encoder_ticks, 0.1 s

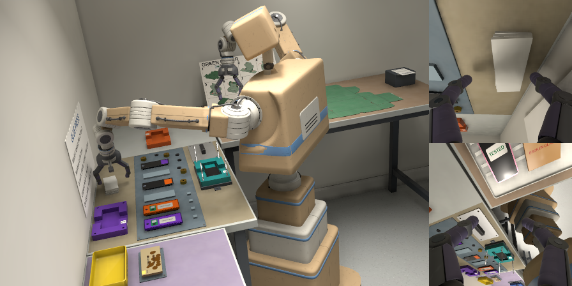R joints 143 43 -124 104 -73 44 -45, 371 -286 185, -6 23 -97, -97 -24 0, 68, tips 0 -43 146, 0 42 147. L joints 106 27 -125 53 -50 30 -4, 595 310 35, 27 -24 -93, 67 75 0, 92, tips 0 55 146, 0 -54 147. Torso joints 398. Base. Camera -634 1449 810, 50 -77 -39, -86 -49 -12
3674,2537,633,3229,1215,2550,1537,68,0,-43,146,0,42,147,3260,2357,629,2653,1479,2390,1999,92,0,55,146,0,-54,147,398,0,0,2048

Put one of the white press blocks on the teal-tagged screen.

3674,2537,633,3229,1215,2550,1537,69,0,-43,146,0,42,147,3240,2359,633,2652,1492,2378,1999,92,0,55,146,0,-54,147,398,0,0,2048
